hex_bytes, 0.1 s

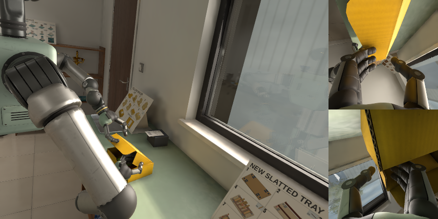R -53 567 860, 48 1 88, -87 -10 48, 35, tips 0 -28 145, 23 25 146, 0 25 147, -23 25 147. L -150 474 915, 67 70 -24, 68 -45 58, 35, tips 0 27 144, 23 -25 147, 0 -25 146, -23 -25 146. Base. Camera 669, 5 31 95, 99 -15 0

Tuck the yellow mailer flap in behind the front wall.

8027F17A47988637F4BA2800800800800800800800800800800800800800800800800800800BA1800800800800800800800800800800800800800800800
